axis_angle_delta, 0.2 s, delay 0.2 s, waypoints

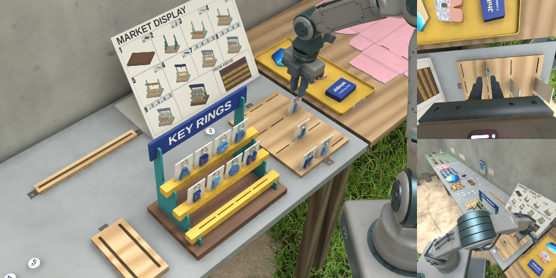R 228 -493 900, 3 -4 -100, -64 77 -5, 18. Base. Camera 516 672 1895, -2 -70 -71, -100 3 0

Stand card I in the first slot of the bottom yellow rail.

position: 0.1 -0.2 -3.2; rotation: 0.51 0.15 -0.85 0.1
base: 0.0 0.0 0.0
